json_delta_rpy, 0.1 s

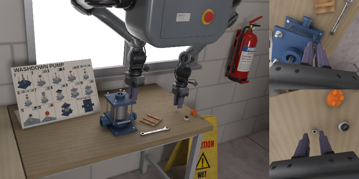R 350 -382 827, 0 0 -100, -100 0 0, 28. L 306 -49 954, 0 0 -100, -98 -19 0, 12. Base. Camera -747 577 1570, 78 -47 -42, -48 -87 9

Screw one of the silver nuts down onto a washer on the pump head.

{"left": {"rotation": {"roll": -0.1, "pitch": 0.0, "yaw": -11.6}, "grip": 0.10}}
